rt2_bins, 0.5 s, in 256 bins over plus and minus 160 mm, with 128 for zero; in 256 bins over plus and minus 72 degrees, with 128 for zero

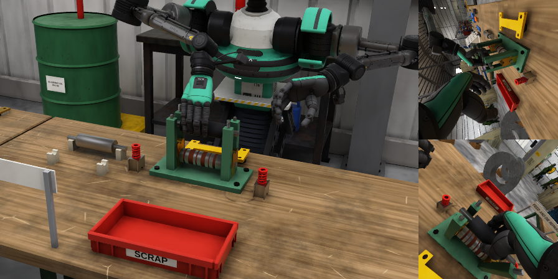R 542 3 139, -1 1 -100, 98 20 0, 31, tips 16 26 124, 21 73 126, 4 70 125, -13 68 122, -28 86 110. L 528 229 193, 86 -3 -50, 4 100 0, 48, tips 15 -15 124, 21 -78 125, 4 -78 126, -13 -79 121, -28 -80 109. Base. Camera 1677 408 637, -87 -30 -40, -34 94 3

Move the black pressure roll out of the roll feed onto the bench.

0 128 125 194 128 128 128 213 128 128 128 128 128 128 128 128 128 128 128 128 128 128 128 128 128 128 128 128 128 127 128 128 128 128 128 128 128 128 128 128 128 128 128 128 128 128 128 128
